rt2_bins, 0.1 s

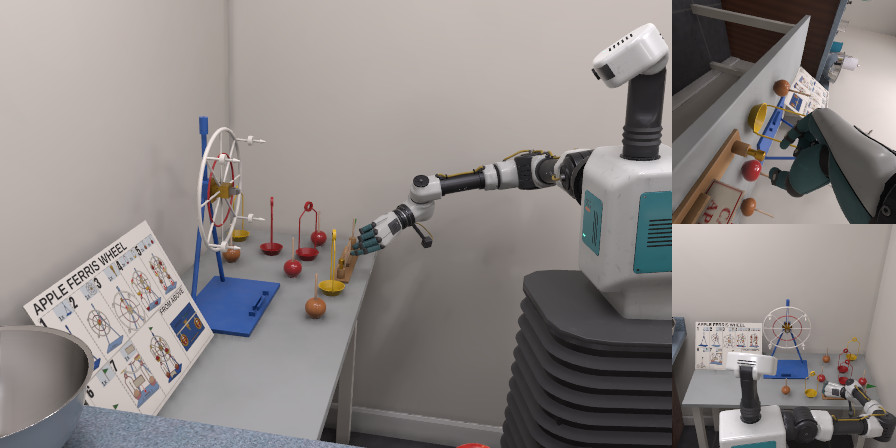R 519 -465 93, 86 -14 -49, 17 99 0, 16, tips 15 25 124, 15 69 125, 6 43 74, -10 40 66, -21 39 59. Base. Camera 604 1148 738, -2 -94 -34, -100 0 4

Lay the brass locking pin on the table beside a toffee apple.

0 128 128 128 128 128 128 203 128 128 128 128 128 128 128 128 128 128 128 128 128 128 128 128 128 128
